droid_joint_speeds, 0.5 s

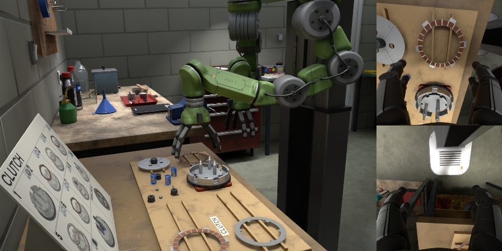R joints -48 -67 41 136 124 142 83, 149 -121 56, 0 0 -100, 0 100 0, 126, tips 18 -74 147, 18 74 147, -18 74 147, -18 -74 147. L joints -24 -32 86 55 53 -140 75, 417 49 69, 0 1 -100, -100 6 0, 126, tips 18 74 146, 18 -74 147, -18 -74 146, -18 74 146. Torso joints 724. Base. Camera 819 993 430, -36 -90 -26, -92 38 -4

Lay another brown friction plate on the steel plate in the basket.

[0.00, 0.00, 0.00, 0.00, 0.00, 0.00, 0.00, 0.00, 0.000, 0.000, 0.000, 0.000, 0.000, 0.000, 0.000, 0.000, 0.000, 0.000, 0.000, 0.000, -0.12, 0.05, -0.08, -0.07, -0.10, 0.16, 0.18, 0.00, 0.000, 0.000, 0.000, 0.000, 0.000, 0.000, 0.000, 0.000, 0.000, 0.000, 0.000, 0.000, 0.000, 0.000, 0.000, 0.000]
